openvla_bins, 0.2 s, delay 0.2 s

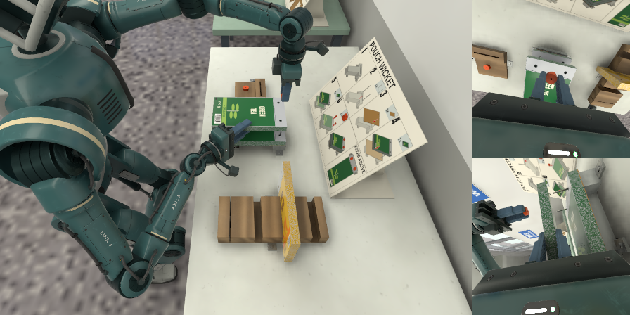R 31 -93 867, 72 -56 42, 0 60 80, 20. L 142 -185 837, 1 60 80, 0 80 -60, 21. Base. Camera 762, -1 -59 -80

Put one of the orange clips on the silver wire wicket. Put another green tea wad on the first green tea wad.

128 131 132 128 128 128 21 128 128 128 128 128 128 20 128 128 128
